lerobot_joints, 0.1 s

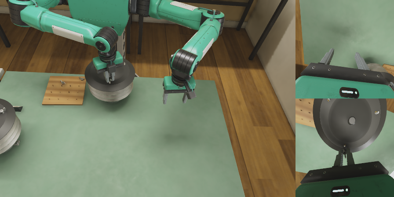R joints 107 -4 -94 73 -72 90 -138, 565 152 225, -1 0 -100, -56 83 1, 13. L joints 110 54 -100 79 -81 99 -144, 653 438 243, 0 1 -100, 22 -98 -1, 70. Torso joints 556. Camera 1215 336 945, -62 -1 -79, -11 99 8
{"right_j1.pos": 106.6, "right_j2.pos": -3.5, "right_j3.pos": -94.0, "right_j4.pos": 72.5, "right_j5.pos": -72.0, "right_j6.pos": 90.0, "right_j7.pos": -138.5, "right_grip.pos": 12, "left_j1.pos": 109.6, "left_j2.pos": 54.3, "left_j3.pos": -99.6, "left_j4.pos": 78.6, "left_j5.pos": -80.8, "left_j6.pos": 98.6, "left_j7.pos": -143.6, "left_grip.pos": 64, "t1.pos": 556.2}

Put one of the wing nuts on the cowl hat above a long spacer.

{"right_j1.pos": 106.1, "right_j2.pos": -3.8, "right_j3.pos": -94.1, "right_j4.pos": 72.4, "right_j5.pos": -72.5, "right_j6.pos": 89.5, "right_j7.pos": -139.9, "right_grip.pos": 0, "left_j1.pos": 109.6, "left_j2.pos": 54.3, "left_j3.pos": -99.6, "left_j4.pos": 78.6, "left_j5.pos": -80.8, "left_j6.pos": 98.5, "left_j7.pos": -143.6, "left_grip.pos": 64, "t1.pos": 556.2}
